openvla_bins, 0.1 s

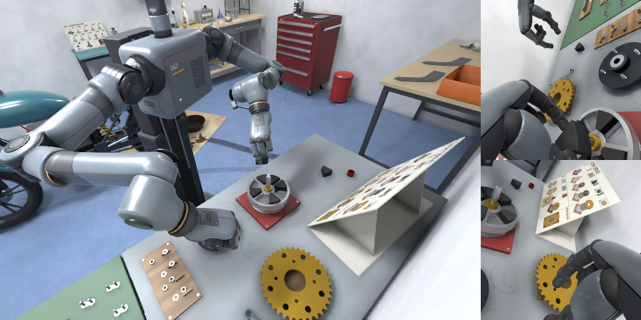R -42 188 518, 7 75 66, 98 -18 11, 20, tips 17 21 124, 26 72 125, 6 44 75, -13 40 66. L 74 -16 734, 29 79 54, 16 -60 79, 12, tips 16 -26 123, 25 -67 125, 6 -44 66, -13 -41 59. Base. Camera 668, -6 -75 -66

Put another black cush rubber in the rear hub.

128 128 128 128 128 128 54 128 128 128 128 128 128 128 128 128 128 128 128 122 138 130 128 136 135 0 128 128 128 128 128 128 128 128 128 128 128 128 128 128 128
